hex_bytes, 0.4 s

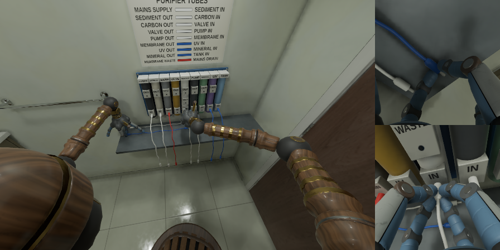R -8 593 732, -24 39 89, 55 81 -21, 9, tips 0 -13 178, 15 2 179, -1 15 179, -14 1 179. L -476 728 650, 0 100 0, 15 0 -99, 7, tips 0 14 178, 132 0 169, 0 -13 178, -131 0 169. Base. Head 15 44. Camera 1586, 0 70 72, 100 0 0

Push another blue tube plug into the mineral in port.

8027FF7FA800800800FFF8008008008008008008008008008008008008088066DD800800800FFF80080080078880084180080080088E8008567FF8007FE800800
